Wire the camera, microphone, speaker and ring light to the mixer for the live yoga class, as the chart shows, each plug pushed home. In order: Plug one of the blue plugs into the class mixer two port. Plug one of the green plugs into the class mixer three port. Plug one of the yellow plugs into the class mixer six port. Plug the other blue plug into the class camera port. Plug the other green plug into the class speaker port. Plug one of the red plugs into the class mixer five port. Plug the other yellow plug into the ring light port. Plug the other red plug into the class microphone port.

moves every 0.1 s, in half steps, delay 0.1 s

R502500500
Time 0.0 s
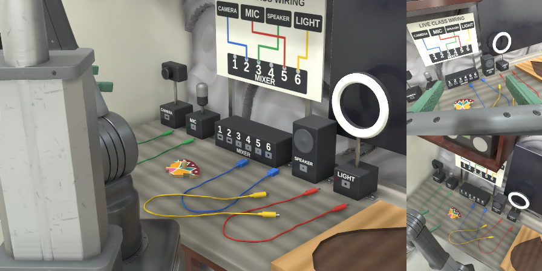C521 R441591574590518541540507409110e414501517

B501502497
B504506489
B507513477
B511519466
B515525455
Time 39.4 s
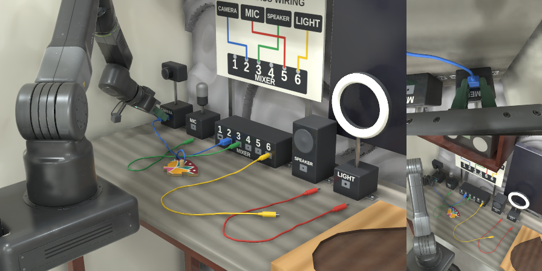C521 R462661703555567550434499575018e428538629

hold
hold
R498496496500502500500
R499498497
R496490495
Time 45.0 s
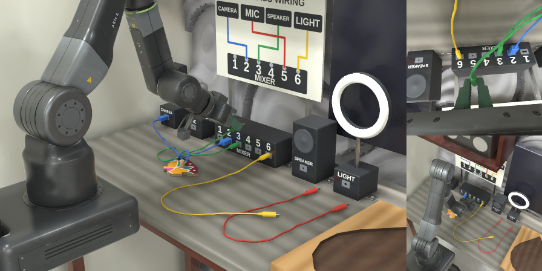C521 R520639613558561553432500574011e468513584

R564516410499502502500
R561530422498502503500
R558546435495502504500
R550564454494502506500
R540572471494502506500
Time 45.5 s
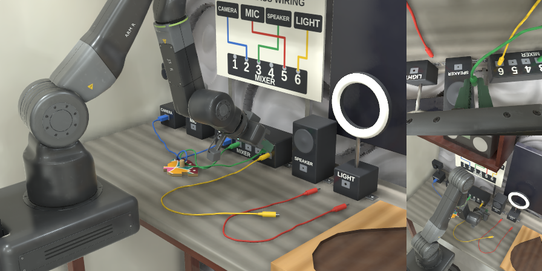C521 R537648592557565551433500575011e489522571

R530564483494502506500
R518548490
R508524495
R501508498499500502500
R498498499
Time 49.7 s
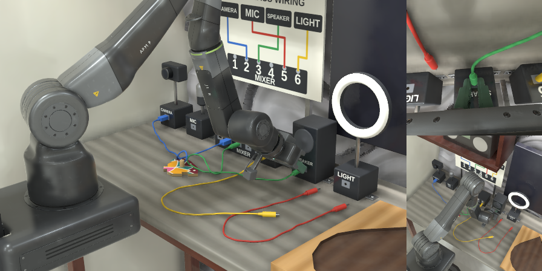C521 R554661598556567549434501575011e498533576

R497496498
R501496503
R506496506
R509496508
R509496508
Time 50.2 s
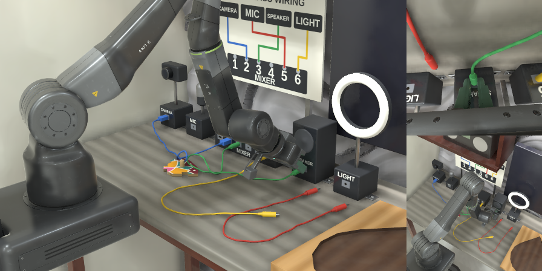C521 R554661598555568548434500575011e497533576

R507496507
R503496502
R498496499
R497496498
hold
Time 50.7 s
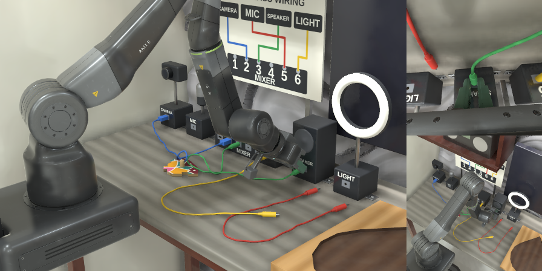C521 R554661599556568548434501575011e498533576

hold
R497496498501500498515
hold
hold
hold
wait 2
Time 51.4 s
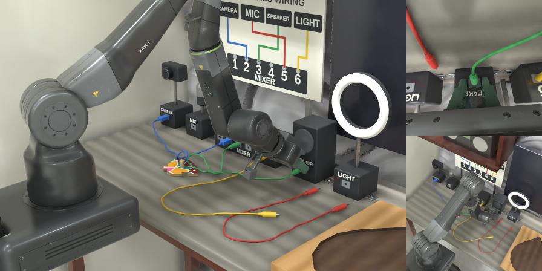C521 R554661598556567549434501575026e498533575

R495492497
R489476491
R481462474
R472456451501500498500
R479470435503508499500
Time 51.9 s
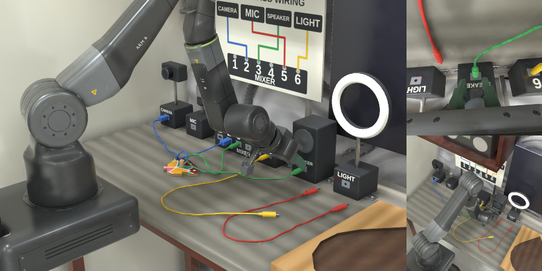C521 R551654593556567549434501575026e494526570

R500494429501520503500
R514514436498526503500
R515516450496520502500
R509512468497512501500
R502504485499506502500
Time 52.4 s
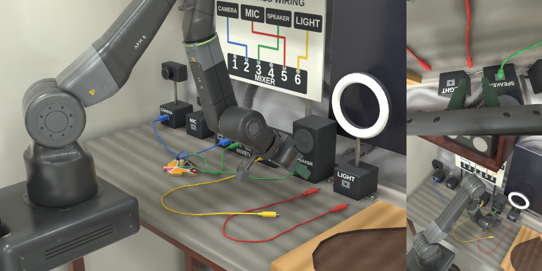C521 R553656578562568538447500585026e496526565

R499500497
hold
hold
R493482496501500498500
R487466494502500497500
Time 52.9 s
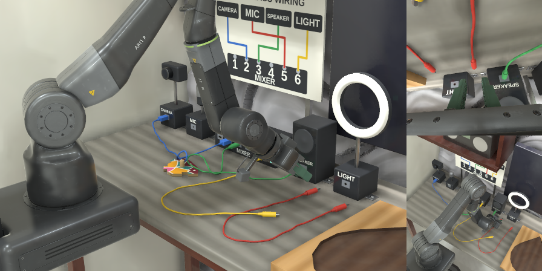C521 R553655577562568538448500585026e495525564

R477460502503496495500
R477466521503490495500
R486486555501484498500
R501506581500480500500
R505520579500480500500
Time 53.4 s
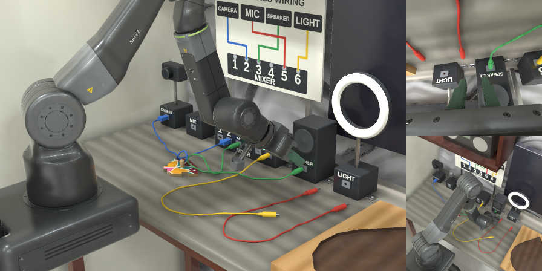C521 R550649587560566545439500579026e491522567

R506526558499486502500
R506532535
R507536516499498502500
R505536508
R506530506
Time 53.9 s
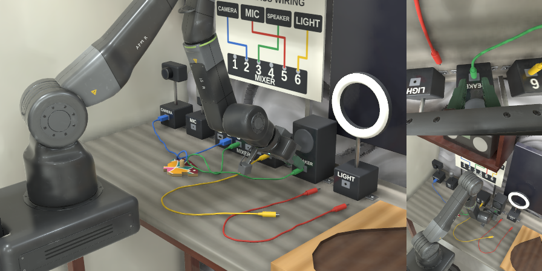C521 R552657596556568548434500575026e495528573

R503518502
hold
hold
R497496501500500500474
hold
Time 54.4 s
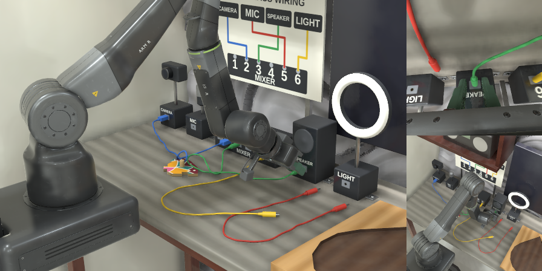C521 R552661597555568548434500575026e497532575

hold
hold
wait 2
R507498504498498499500
R514498511497498501500
R520498517499498502500
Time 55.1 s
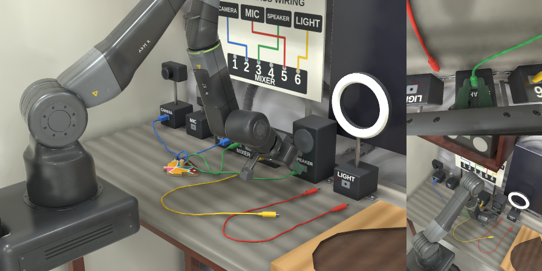C521 R553661597555568548434500575011e497532575

R525498520
R522498518502498497500
hold
R507498507
R502498501
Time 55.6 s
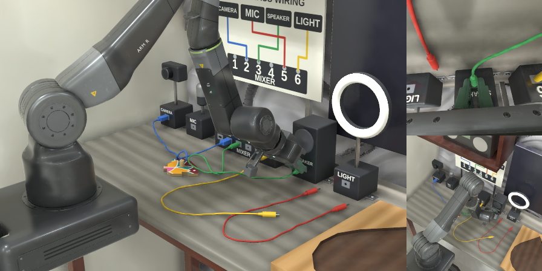C521 R554661598553571548433500574011e497532574

R500498500
hold
hold
R502500504500500500500
R506500506
R509502508
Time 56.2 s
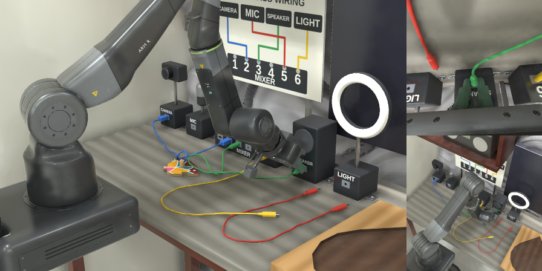C521 R554661598553570548433500574011e497532574

R512502510
R516502512
R518504513
hold
R516502512
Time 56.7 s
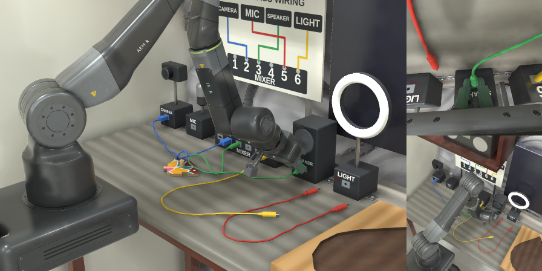C521 R554661598552571548433500574011e497532574

R507500507
R502498501
R500498500
hold
hold
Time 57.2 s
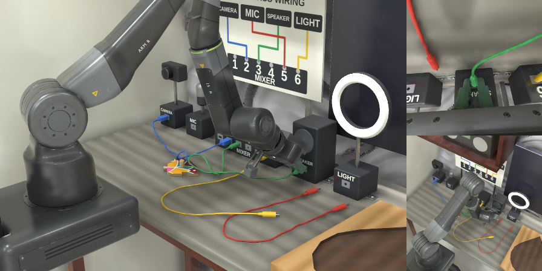C521 R554661598553570548433500574011e497532574

R493498493
R484498485
R470500476
R462500471496502502500
R459498472495502504500
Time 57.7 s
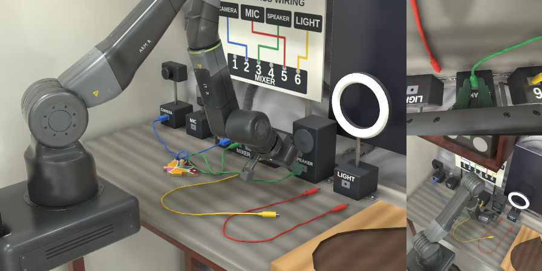C521 R549661594553570548433500574011e497531573

R464500478497502505500
R476500485498502503500
hold
hold
hold
R511500509
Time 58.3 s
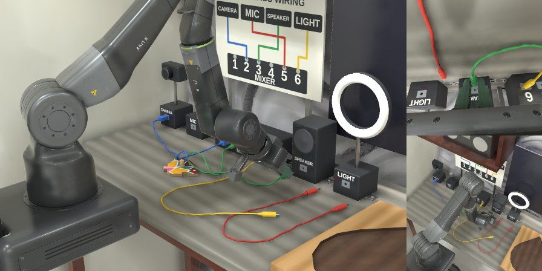C521 R545661591552572546434500575011e496529572

R523500519501500498500
R530498524504500498500
R528496523
R522498518501500498500
R516500515
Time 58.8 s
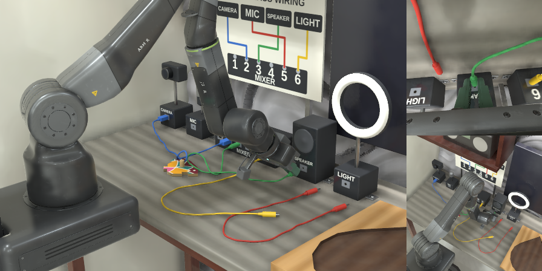C521 R551661596553570547434500575011e497531574

R515498514
R517498518
R521498520
R526498523
hold
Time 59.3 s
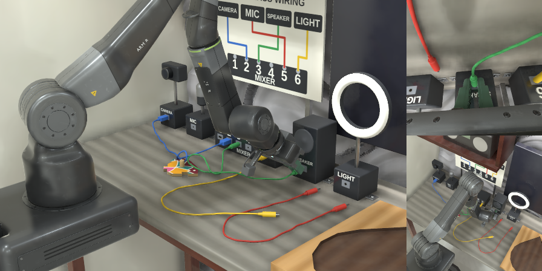C521 R553661597552572546434500575011e496531575

hold
R506500506
R499500502
R497500501
hold
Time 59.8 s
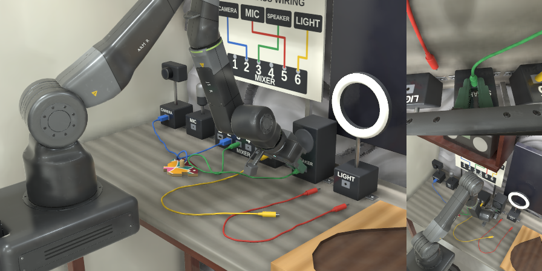C521 R554661598553571546434500575011e497532575

hold
R497500501500498500515
hold
hold
hold
hold
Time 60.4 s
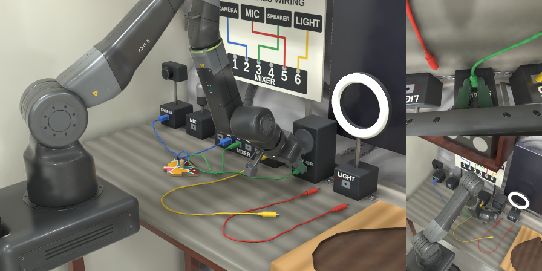C521 R554661598553571547434500575024e497532575

hold
R495488497
R488472490
R479460473501502498500
R473456450502502497500
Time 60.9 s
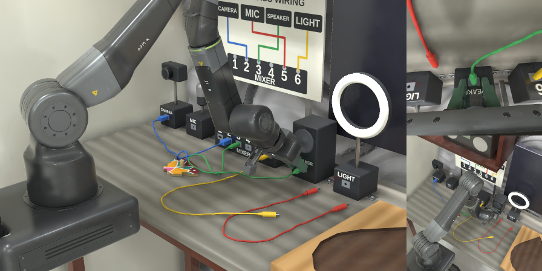C521 R553658597553571547434500575026e494527572

R482470434502508497500
R501496430501520498500
R513514437501526498500
R514516452500522500500
R510510469500512500500
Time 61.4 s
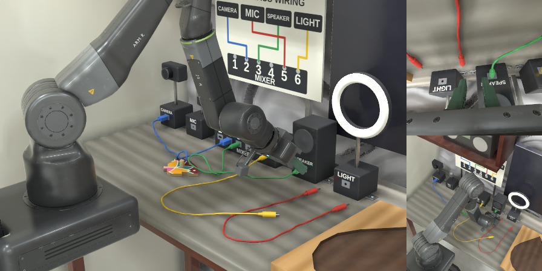C521 R552655580561569540445500584026e495526566

R504504486500506500500
hold
hold
hold
R507512504
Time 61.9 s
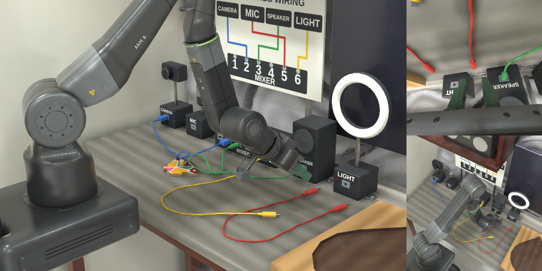C521 R553656578562569537449500586026e496526565

R517528511
R522538514
R520542513
R515536510499500497500
R508528505
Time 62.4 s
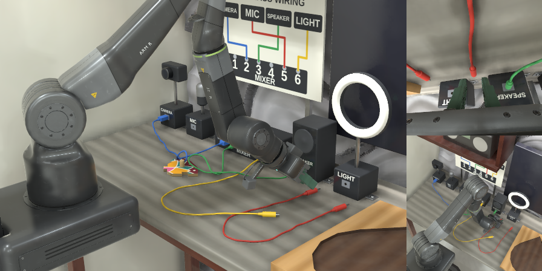C521 R558665581562569537449500586026e503536569

R502514501
hold
hold
R497498501500500500474
hold
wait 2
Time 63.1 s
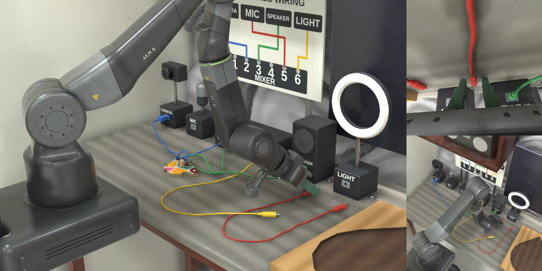C521 R559668581563568537448501586026e504538570

hold
hold
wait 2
R496480500
R491458499
R477434500502498497500
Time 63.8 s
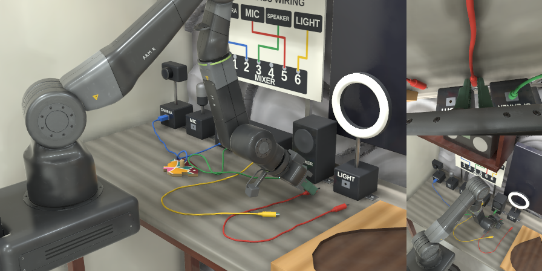C521 R559665581563568537449501586011e501534569

R457422504503496495500
R440430521503494495500
R427450541503492495500
R423476558502492497500
R422494567500490500500
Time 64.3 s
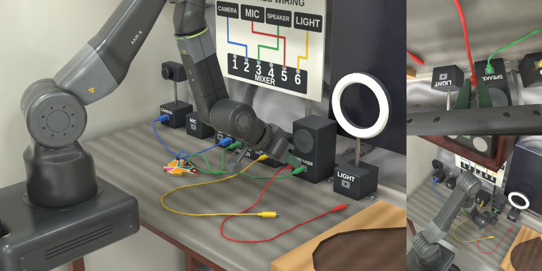C521 R545649587564565542445501583011e487521573

R424502572500490500500
R424506572500490500500
R425512574499488502500
R430518574499488502500
R445530569498492503500
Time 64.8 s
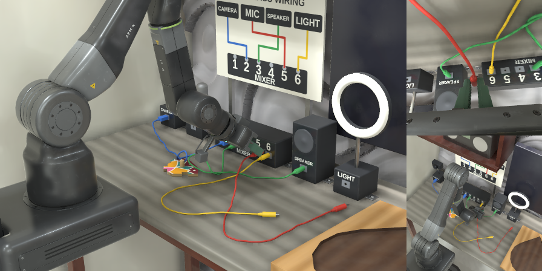C521 R524651606559566547437501578011e476522591

R461540563497494505500
R477540547
R485532531498498503500
R493518515
hold
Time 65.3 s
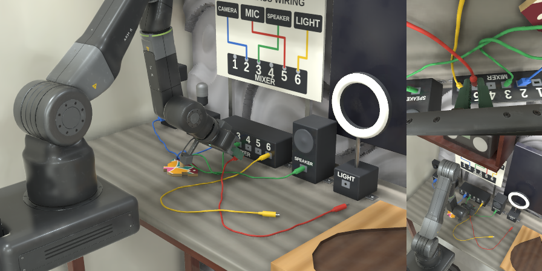C521 R517660619555568548434501575011e473528602

hold
hold
hold
hold
R500498496
hold
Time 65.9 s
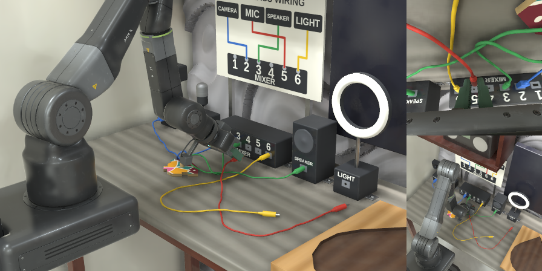C521 R516661619555569548434501575011e473529603

hold
hold
R512500510
R528500520
R536500525499502502500
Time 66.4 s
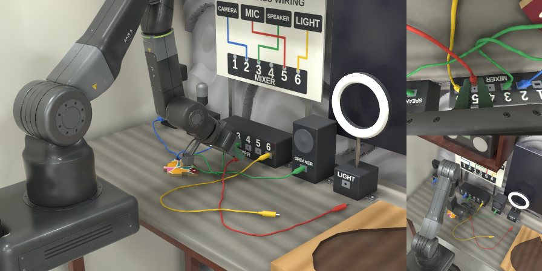C521 R520661621555569548434501575011e474529602

R536498525
R528498523
R520498517
R518498513
R516496515
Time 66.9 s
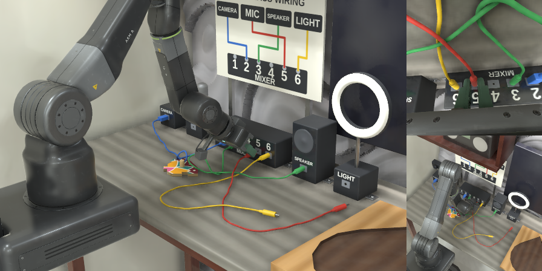C521 R526661626555570546435501576011e475529601

R518498516
R520498517
R518498516
R511498509
R505498503
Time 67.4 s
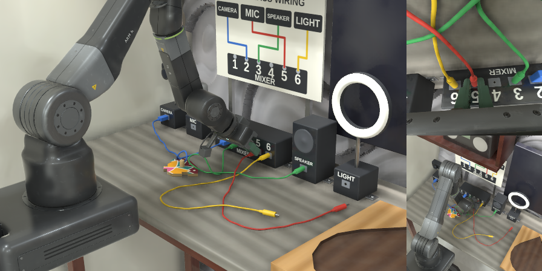C521 R528661628554571546435501576011e475529601

R497496498
R495496497
hold
hold
R497498498502500501515
hold
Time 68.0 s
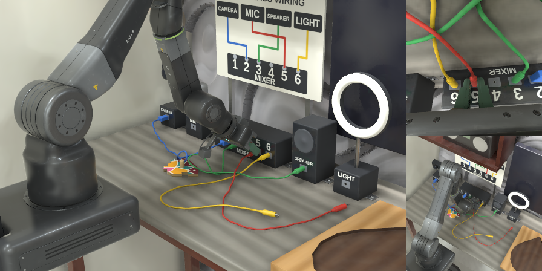C521 R528661628555569547435501576011e475529601

hold
hold
hold
hold
R496488495
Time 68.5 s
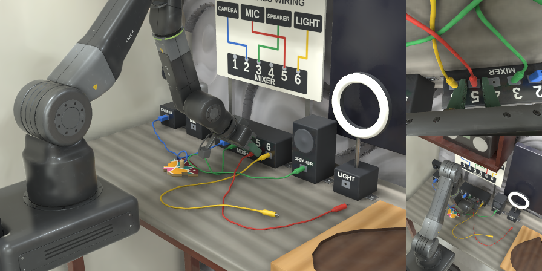C521 R528661628554569547435500576026e475529601

R490470489
R482452472501500498500
R474444451503500495500
R475450435503508495500
R484466424502520497500
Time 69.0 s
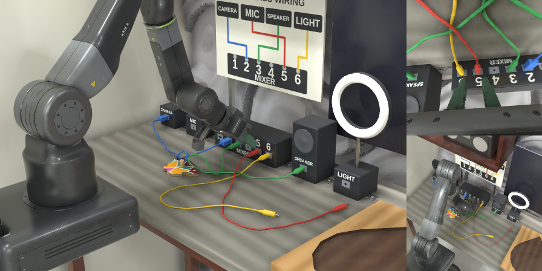C521 R523650618557567547436500577026e470519593

R496482420501534498500
R503494417500548500500
R506500416500554500500
R506502416499556502500
R505504413501558503500
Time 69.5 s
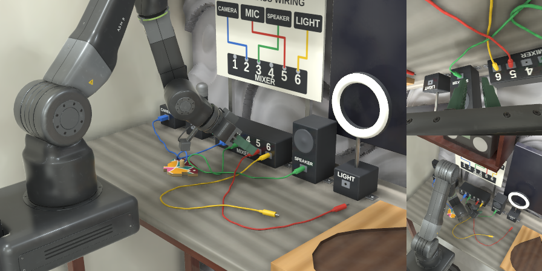C521 R524648596572567520473500596026e469515588

R505504413501558503500
R504508415501556503500
R503510417501556503500
R500518413500554504500
R499526405500552504500
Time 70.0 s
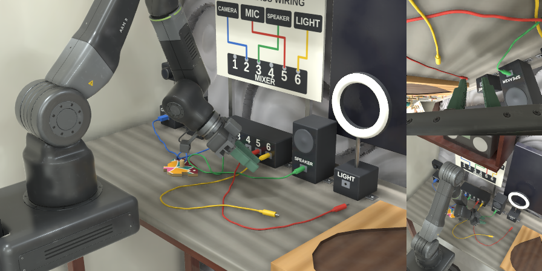C521 R525650576572568486520499598026e473515583

R499530412500544504500
R498526432501534503500
R498518461501520503500
R498508485
R498500496500502500500
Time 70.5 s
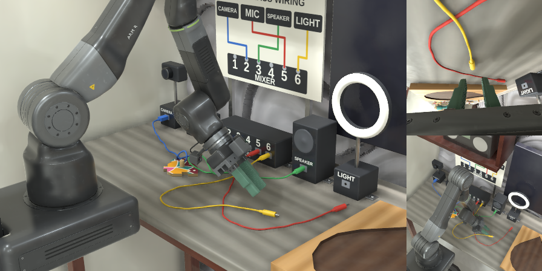C521 R526656558562571466549500587026e484520578

hold
hold
hold
R509512494
R517528487
R522540483
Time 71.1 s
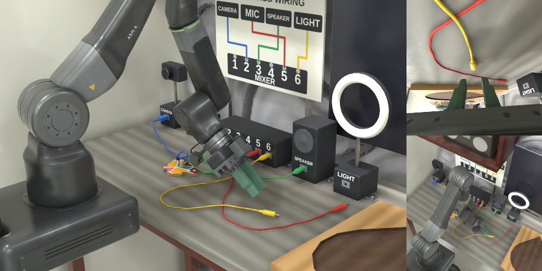C521 R527658558562571465549500587026e487523578

R521540485
R515536491
R506528494
R502516497
hold
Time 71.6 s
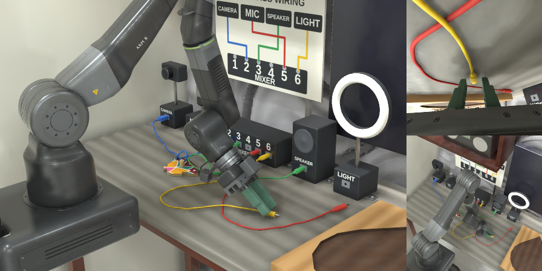C521 R531667555562571465549500587026e494531580

hold
R497498501500500500474
hold
R498498499
hold
hold
